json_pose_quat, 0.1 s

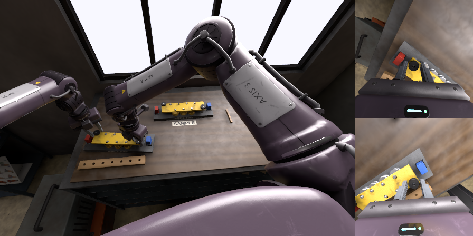R 485 42 86, 0 0 -100, -73 -68 0, 35. L 598 224 87, 0 0 -100, 24 -97 0, 35. Base. Camera 129 -22 660, 58 -20 -79, -32 -95 0
{"right": {"position": [0.485, 0.042, 0.086], "rotation": [0.001, 0.917, -0.399, 0.002], "gripper": 0.035}, "left": {"position": [0.598, 0.224, 0.087], "rotation": [0.001, 0.993, 0.122, -0.001], "gripper": 0.035}, "base": [0.000, 0.000, 0.000]}

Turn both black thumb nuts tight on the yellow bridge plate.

{"right": {"rotation": [0.001, 0.984, -0.178, 0.002]}, "left": {"position": [0.597, 0.224, 0.087], "rotation": [-0.002, 0.938, 0.346, 0.000]}}
